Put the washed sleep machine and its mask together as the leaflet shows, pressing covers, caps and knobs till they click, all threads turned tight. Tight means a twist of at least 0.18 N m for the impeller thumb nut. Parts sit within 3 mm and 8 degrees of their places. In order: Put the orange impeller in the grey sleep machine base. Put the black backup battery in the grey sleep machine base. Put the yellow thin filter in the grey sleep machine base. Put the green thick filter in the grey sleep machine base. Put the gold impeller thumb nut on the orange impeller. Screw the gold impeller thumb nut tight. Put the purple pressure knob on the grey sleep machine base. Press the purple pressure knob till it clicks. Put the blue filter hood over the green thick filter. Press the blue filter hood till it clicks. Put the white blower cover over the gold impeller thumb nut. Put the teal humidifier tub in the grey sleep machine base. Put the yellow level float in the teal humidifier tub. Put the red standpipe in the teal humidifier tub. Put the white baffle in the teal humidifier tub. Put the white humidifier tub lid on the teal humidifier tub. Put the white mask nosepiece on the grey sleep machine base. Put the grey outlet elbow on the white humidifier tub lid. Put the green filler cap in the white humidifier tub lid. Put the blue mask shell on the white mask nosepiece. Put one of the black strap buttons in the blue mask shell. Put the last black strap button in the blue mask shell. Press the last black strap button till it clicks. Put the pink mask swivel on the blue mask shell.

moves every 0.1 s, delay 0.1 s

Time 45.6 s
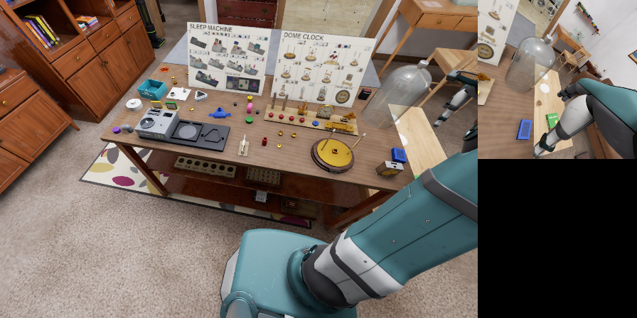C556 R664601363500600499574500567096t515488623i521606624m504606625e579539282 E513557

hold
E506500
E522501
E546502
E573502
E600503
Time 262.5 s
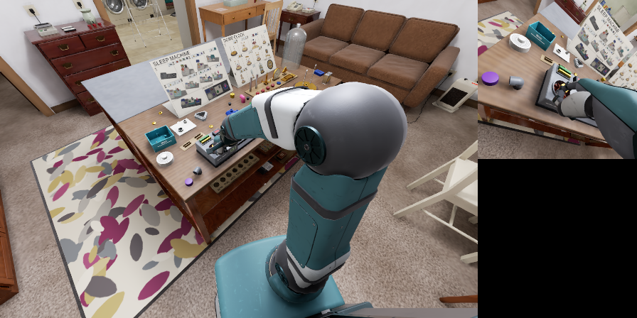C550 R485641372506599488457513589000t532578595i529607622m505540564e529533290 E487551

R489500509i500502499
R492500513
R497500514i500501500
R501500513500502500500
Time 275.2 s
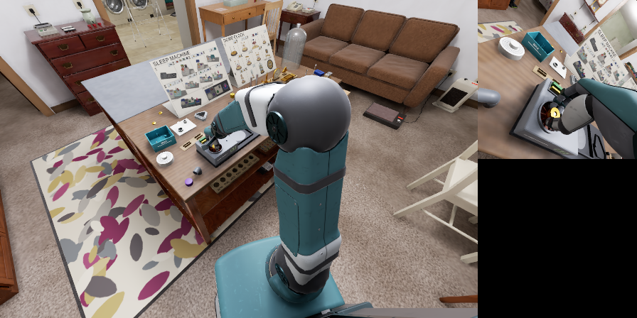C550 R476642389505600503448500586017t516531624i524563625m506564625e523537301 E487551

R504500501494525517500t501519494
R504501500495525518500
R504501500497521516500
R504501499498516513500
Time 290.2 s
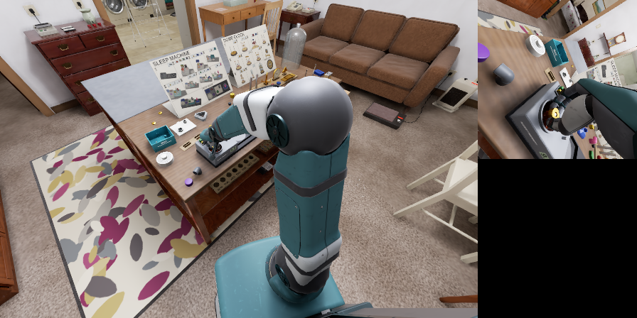C550 R475643389520594526421500561016t514532624i524563625m506563625e522536300 E487551

R501499501495508504500
R502499501494509505500
R502499502495510505500
R502499502495510506500
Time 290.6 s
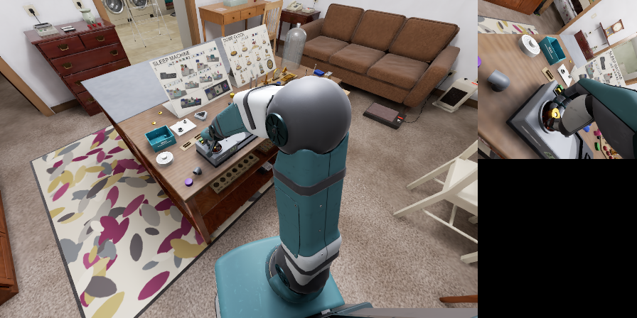C550 R475643388517597518428500569016t513532624i524562625m506563625e522537300 E487551

R502499501495511506500
R503499501495511506500t509531487
R503499502495510506500
R503499501496510506500
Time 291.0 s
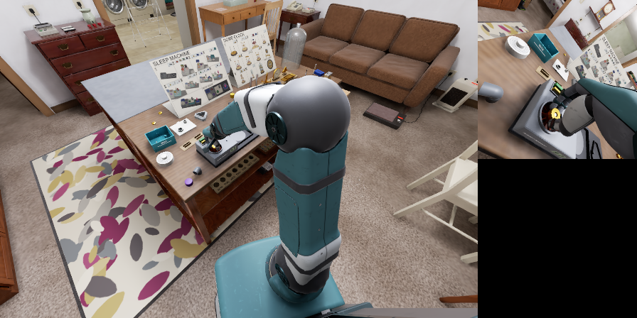C550 R475643389510599509440499580016t510532623i524562625m506563625e523537301 E487551

R503499501496511506500
R503499501496511506500t512531486
R504499501496511506500
R504499501497511506500
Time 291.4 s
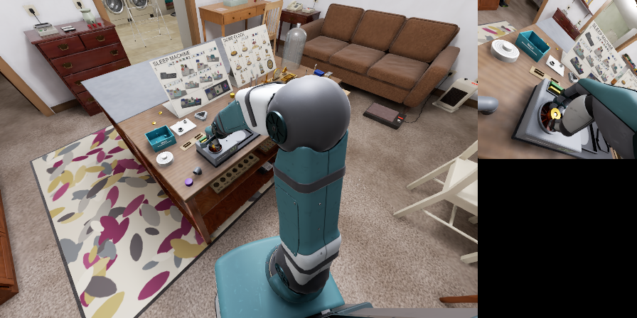C550 R475643389502600502452499588015t509532623i524561625m506563625e523537301 E487551

R503499501497511507500
R503499501497511507500t515531487
R504499500497511507500
R504499500498511507500
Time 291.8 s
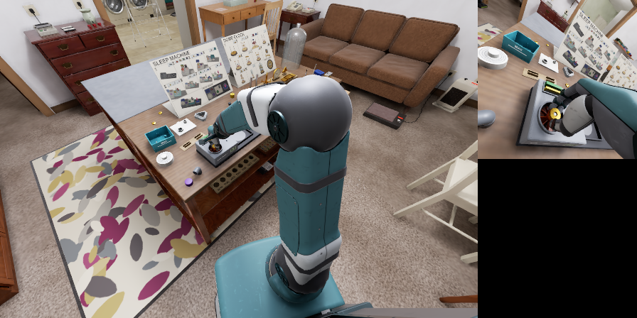C550 R475643389492600498467500594015t508532623i524561625m507563625e523537301 E487551

R504500500498511507500t517531486
R504500500498511507500
R503500500498510508500
R503500500499510508500t519531486i497483493
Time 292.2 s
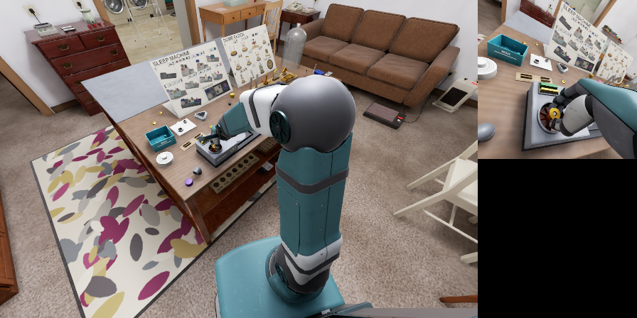C550 R476643389481598497481500598015t508533623i524561625m507564625e524537301 E487551

R503500500499511508500
R503500500499510508500
R502500500499508506500
R501500500500505504500t521530486i495482492
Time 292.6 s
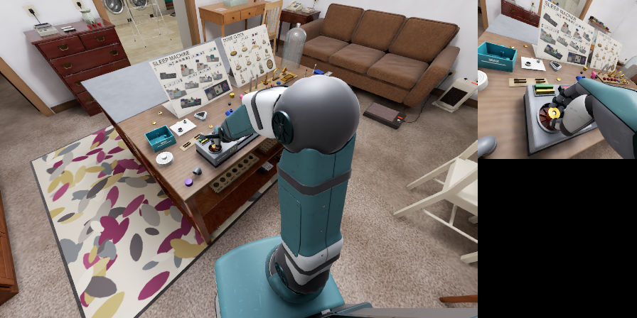C550 R476643389470595499495500600013t508534623i526562626m506563625e524536300 E487551

hold
hold
Rt522529486i494480491
hold
